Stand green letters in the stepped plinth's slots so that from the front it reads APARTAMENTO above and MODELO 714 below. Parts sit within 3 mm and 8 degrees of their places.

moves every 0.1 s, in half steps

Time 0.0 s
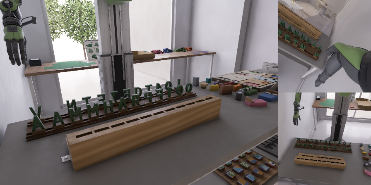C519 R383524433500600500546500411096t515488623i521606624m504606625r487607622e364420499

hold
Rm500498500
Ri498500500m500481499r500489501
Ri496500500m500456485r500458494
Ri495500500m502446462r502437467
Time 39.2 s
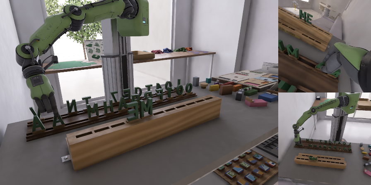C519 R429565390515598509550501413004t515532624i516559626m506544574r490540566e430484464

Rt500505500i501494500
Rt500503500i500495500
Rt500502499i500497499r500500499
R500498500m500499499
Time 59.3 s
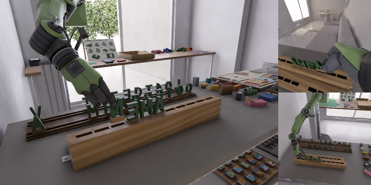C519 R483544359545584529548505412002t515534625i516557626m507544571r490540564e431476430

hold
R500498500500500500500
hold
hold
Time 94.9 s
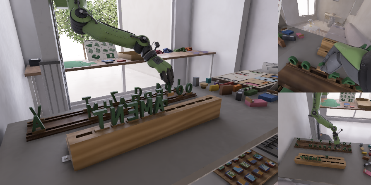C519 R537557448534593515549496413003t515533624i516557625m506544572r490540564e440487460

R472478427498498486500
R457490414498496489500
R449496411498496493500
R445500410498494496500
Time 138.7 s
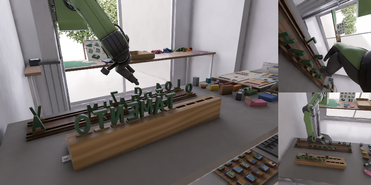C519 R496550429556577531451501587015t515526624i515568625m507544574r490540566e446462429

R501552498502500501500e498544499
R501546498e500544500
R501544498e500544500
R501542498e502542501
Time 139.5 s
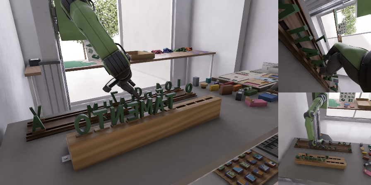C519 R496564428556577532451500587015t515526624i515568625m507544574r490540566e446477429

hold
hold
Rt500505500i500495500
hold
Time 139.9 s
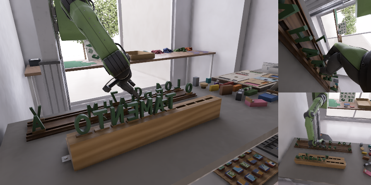C519 R496564428556577532451500587013t515527624i515567626m507544574r490540566e446477429

Rt500505500i500494500
Rt500504500i501494500
Rt500504500i501494500
Rt500504500i501494500
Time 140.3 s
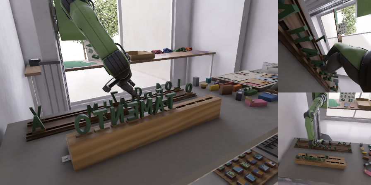C519 R496564428556577532451500587003t515533624i516558626m507544574r490540566e446477429

Rt500504500i500494500
Rt500502499i500497499m500500499
R500498500m500500498r500500499
R501486498504500501500r500500498
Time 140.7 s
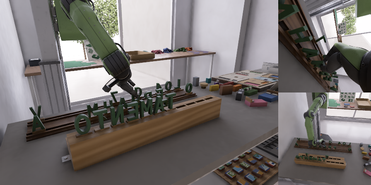C519 R496564428556577532451499587002t515533624i516557626m507544573r490540565e446477429

R502474497509498501500m500500498
R502462494510498503500
R502454494513496502500
R502442497515492503500
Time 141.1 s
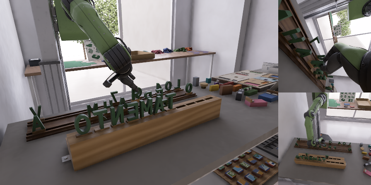C519 R497556427554575539450492586002t515533624i516557626m507544572r490540564e447477430

R504430498515488506500
R504422501515486506500
R502420504517486507500
R499424504514486508500
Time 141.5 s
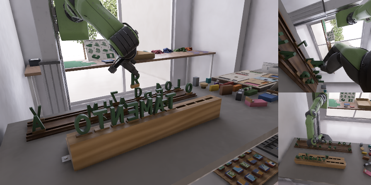C519 R497540428546572552442480579002t515533624i516557626m507544572r490540564e451474431

R498438506512488507500
R498464506508492503500
hold
hold
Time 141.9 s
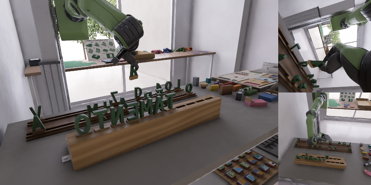C519 R497531428540570559438474574002t515533624i516557626m507544572r490540564e453473432

hold
R500500500
R498500499 B501500502
B505500513
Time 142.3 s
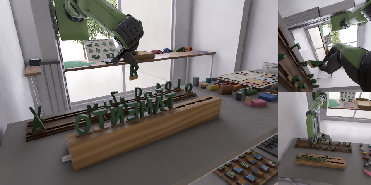C519 R497531429540570559438474574002t515533624i516557626m507544572r490540564e454473432

B511500531
R506500505 B517501547
R510500507 B519501553
B518501548
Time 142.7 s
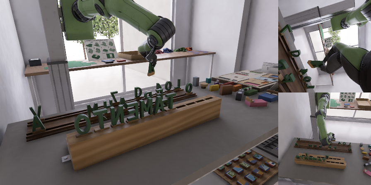C519 R520531448532570564428474565002t515533624i516557626m507544572r490540564e473473443

B513500534
B506500516
R492498494
hold
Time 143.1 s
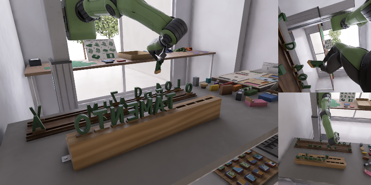C519 R525531454529570565425474561002t515533624i516557626m507544572r490540564e483473450

R498500499
hold
hold
hold
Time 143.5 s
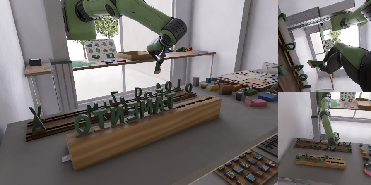C519 R525531454529570565426474561002t515533624i516557626m507544572r490540564e482473450

hold
R500496500
R500482500e500484500
R499466502e500466500
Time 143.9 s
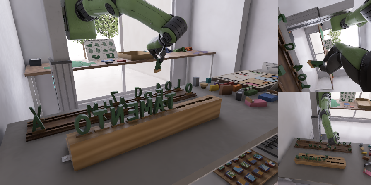C519 R525529454529570565426474561002t515533624i516557626m507544572r490540564e482471450

R498458503e500456500
R498460503e500458500
R500470500e500468500
R500486500e500486500
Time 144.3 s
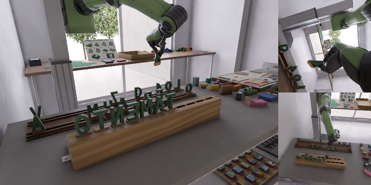C519 R525521454529570565426474561002t515533624i516557626m507544572r490540564e482463450

hold
hold
hold
hold
R516508485492514497500
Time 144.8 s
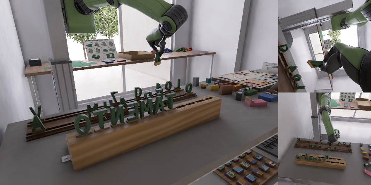C519 R525521454529570565426474561002t515533624i516557626m507544572r490540564e482462450

R532520469486526492500
R537524463484532491500
R538522461484534491500
R537522463484534491500
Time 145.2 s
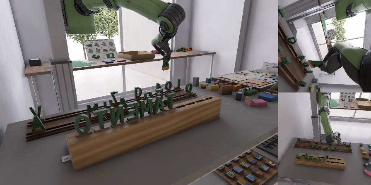C519 R532525448544574551438484576002t515533624i516557626m507544572r490540564e480465448

R536522462484534491500
R537520460488536493500
R538520458490536493500
R538520458490536493500
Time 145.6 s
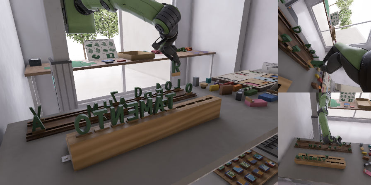C519 R542531437560575527462496593002t515533624i516557626m507544572r490540564e477467447

R535520459490536493500
R535518459493536492500
R535516459494538491500
R535516459496536492500
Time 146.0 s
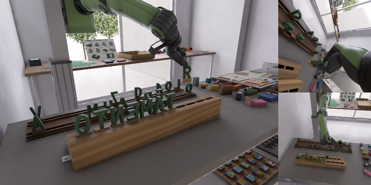C519 R550535427569572505489503599002t515533624i516557626m507544572r490540564e475471446

R532516459496536492500
R532514459496538492500
R530512460496538492500
R528512461499536492500
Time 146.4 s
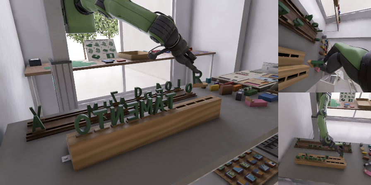C519 R557538418571568484517505598002t515533624i516557626m507544572r490540564e474474446

R528512461499536492500
R527510460499536492500
R526510462500538490500
R523510465500538490500
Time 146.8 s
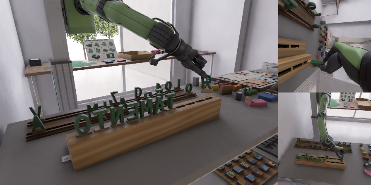C519 R562540409569565467540503591002t515533624i516557626m507544572r490540564e473478447

R520510465500536490500
R520510465501536491500
R519510467501536491500
R516508467501536491500
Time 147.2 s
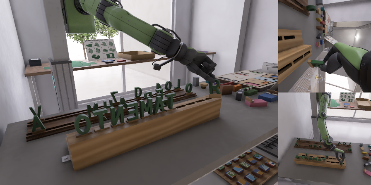C519 R567542400560560447567498574002t515533624i516557626m507544572r490540564e473482448

R514508471501536491500
R510508473503536492500
R509508474503536492500
R508508476503536492500
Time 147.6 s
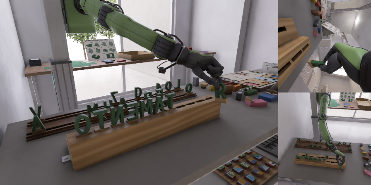C519 R569544393547558434584492553002t515533624i516557626m507544572r490540564e474486450

R505508479505536494500
R503506480505536494500
R500506480505536494500
R497504483505538494500
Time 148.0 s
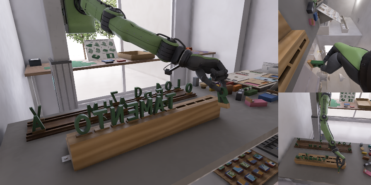C519 R569546388531559425595486528002t515533624i516557626m507544572r490540564e476490453

R496502485505538496500
R494500488505536496500
R491498489505536496500
R490498490507536498500
